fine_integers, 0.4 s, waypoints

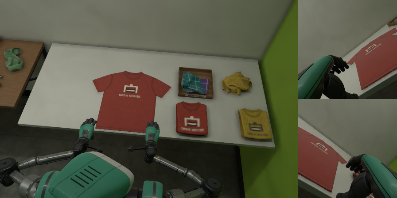R 506 -159 917, 53 1 -85, 85 1 53, 70, tips 15 4 124, 21 89 125, 4 89 125, -13 90 121, -27 89 109. L 486 164 917, 53 -1 -85, -85 1 -53, 70, tips 15 -4 125, 21 -89 126, 4 -89 125, -12 -90 122, -28 -92 108. Base. Camera -196 -190 2262, 57 4 -82, 10 -100 2
50626,-15864,91685,19006,19152,5510,7022,1485,389,12426,2107,8902,12549,378,8918,12521,-1290,8976,12135,-2716,8889,10925,48626,16425,91677,-18912,19208,-5494,7014,1487,-423,12452,2126,-8935,12566,404,-8940,12534,-1221,-8963,12188,-2787,-9192,10829,0,0,0

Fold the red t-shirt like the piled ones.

49809,-15798,82868,15928,15683,9116,6977,1492,396,12428,2104,8916,12549,381,8931,12523,-1287,8989,12135,-2740,9123,10810,48915,16488,82858,-15903,15764,-9067,6983,1495,-449,12451,2120,-8884,12563,408,-8953,12536,-1214,-8937,12128,-2785,-9201,10830,-24,23,1
